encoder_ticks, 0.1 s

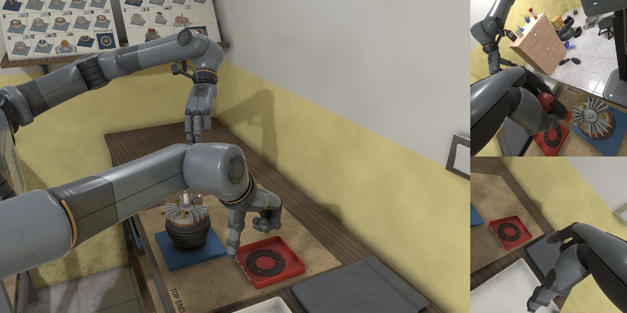R joints 108 114 -107 129 94 -46 16, 517 -340 284, 0 1 -100, 94 35 0, 71, tips 17 -13 122, 29 105 124, 6 43 74, -13 40 66. L joints 93 46 -63 78 133 -90 -64, 548 17 353, -1 0 -100, 53 85 -1, 24, tips 16 -27 123, 26 -70 125, 6 -64 124, -13 -40 61. Torso joints 720. Base. Camera 223 -862 738, 40 81 -43, 89 -45 -2
3278,3340,826,3512,3119,1521,2229,71,17,-13,122,29,105,124,6,43,74,-13,40,66,3107,2574,1335,2941,3561,1023,1323,24,16,-27,123,26,-70,125,6,-64,124,-13,-40,61,720,0,0,2048

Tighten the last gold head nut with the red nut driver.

3279,3341,827,3514,3118,1520,2231,71,17,-13,122,29,105,124,6,43,75,-13,40,66,3109,2555,1342,2917,3560,987,1284,9,18,-41,120,25,-60,123,6,-61,122,-13,-40,59,720,0,0,2048
